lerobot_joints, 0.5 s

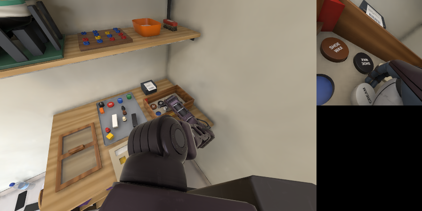R joints -41 23 61 88 28 -52 27, 62 -623 36, -2 0 -100, 23 -97 -1, 48, tips 13 9 104, 20 69 106, 5 69 105, -9 35 54, -18 33 47. Torso joints 826. Base. Head -83 49. Camera 58 -81 684, 8 -65 -75, -99 -12 0
{"j1.pos": -40.5, "j2.pos": 23.1, "j3.pos": 60.7, "j4.pos": 87.5, "j5.pos": 28.4, "j6.pos": -51.7, "j7.pos": 27.5, "grip.pos": 59, "thumb_x.pos": 12.6, "thumb_y.pos": 9.1, "thumb_z.pos": 104.5, "index_x.pos": 20.1, "index_y.pos": 69.3, "index_z.pos": 105.6, "middle_x.pos": 5.1, "middle_y.pos": 69.2, "middle_z.pos": 105.3, "ring_x.pos": -8.6, "ring_y.pos": 34.5, "ring_z.pos": 53.7, "little_x.pos": -18.1, "little_y.pos": 33.3, "little_z.pos": 47.4, "t1.pos": 825.7, "forward.pos": 0.0, "left.pos": 0.0, "turn_left.pos": 0.0, "pan.pos": -83.0, "tilt.pos": 48.7}

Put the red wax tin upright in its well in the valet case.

{"j1.pos": -43.4, "j2.pos": 24.1, "j3.pos": 63.8, "j4.pos": 94.5, "j5.pos": 30.2, "j6.pos": -58.5, "j7.pos": 29.4, "grip.pos": 59, "thumb_x.pos": 12.7, "thumb_y.pos": 8.7, "thumb_z.pos": 104.5, "index_x.pos": 20.1, "index_y.pos": 69.7, "index_z.pos": 105.6, "middle_x.pos": 5.1, "middle_y.pos": 69.1, "middle_z.pos": 105.4, "ring_x.pos": -8.6, "ring_y.pos": 33.6, "ring_z.pos": 55.3, "little_x.pos": -18.4, "little_y.pos": 33.3, "little_z.pos": 48.7, "t1.pos": 825.7, "forward.pos": 0.1, "left.pos": 0.1, "turn_left.pos": 0.0, "pan.pos": -83.0, "tilt.pos": 48.7}
